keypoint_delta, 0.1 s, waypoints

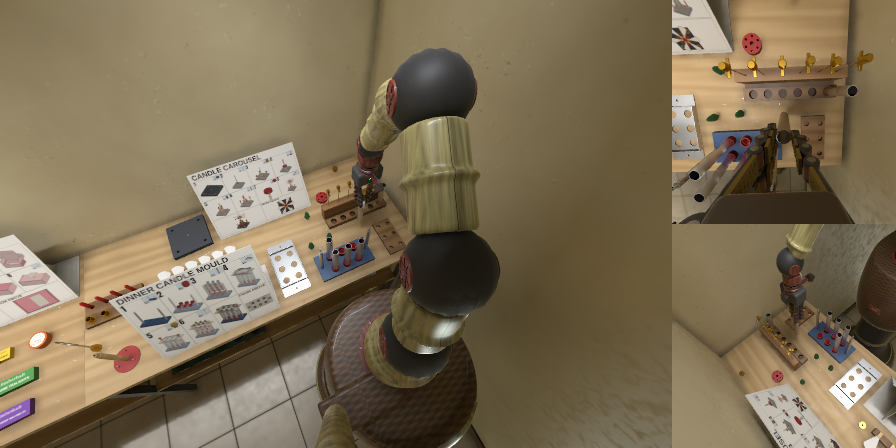R 103 829 587, 0 100 2, 90 -1 43, 22. Base. Camera 1853, 0 87 50, 100 0 0

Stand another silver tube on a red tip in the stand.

R443503402505500500490501493 B500500500
